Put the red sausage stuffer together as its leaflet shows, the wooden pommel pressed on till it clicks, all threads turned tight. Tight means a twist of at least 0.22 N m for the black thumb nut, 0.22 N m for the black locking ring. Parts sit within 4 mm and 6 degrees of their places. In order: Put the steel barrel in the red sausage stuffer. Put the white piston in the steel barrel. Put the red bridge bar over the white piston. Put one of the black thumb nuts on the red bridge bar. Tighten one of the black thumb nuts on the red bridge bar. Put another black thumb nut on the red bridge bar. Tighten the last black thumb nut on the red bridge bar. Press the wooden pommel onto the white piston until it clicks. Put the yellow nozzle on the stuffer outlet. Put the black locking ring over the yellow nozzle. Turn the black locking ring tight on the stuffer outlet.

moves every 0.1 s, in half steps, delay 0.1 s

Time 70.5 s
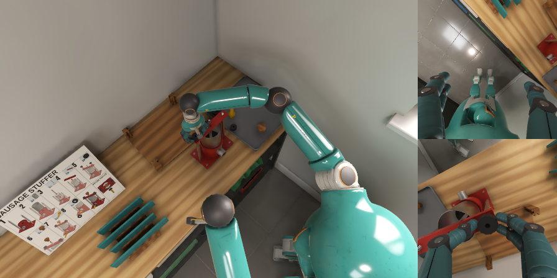C562 R475756389500600499410500456031t500474645i512523646m488522646e550696389 L499712286500600500506500600126t500575645i512426647m488426647e522684223

R500500500500494500500t500498500
R498500501500466500500m500502500
R498500499500434500500
R499500498500406500500
R500500500500390500500
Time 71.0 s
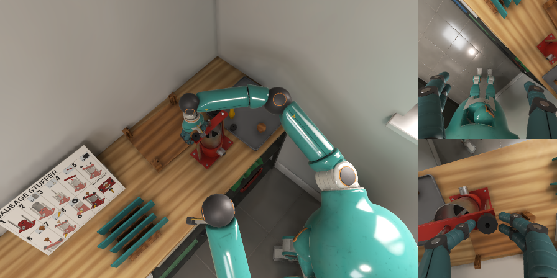C562 R475756388501600499424500435040t500471645i512528646m488527646e550697389 L499712286500600500506500600126t500575645i512426647m488426647e522684223

R500500500500384500500
R500500500500382500500
R500500500500382500500
R500500500500384500500e500502500
R498500501501384502500
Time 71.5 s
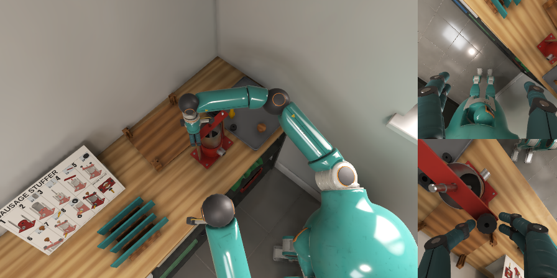C562 R475756388501600500522499402040t500471645i512528646m488528646e549700390 L499712286500600500506500600126t500575645i512426647m488426647e522684223

R498500499501382502500
R500502500500382500500
R500500500500382500500
R500498500500382500500
R501500498500382500500e501502502
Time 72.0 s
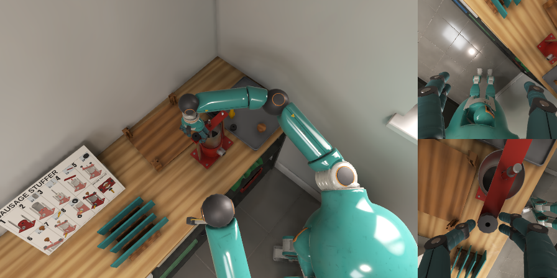C562 R475756388501600500597499476040t500471645i512528646m488528646e549702391 L499712286500600500506500600126t500575645i512426647m488426647e522684223

R499500498500382500500
R500500500500382500500
R500502500500382500500
R500500500498384501500
R502498499498384501500e505500503
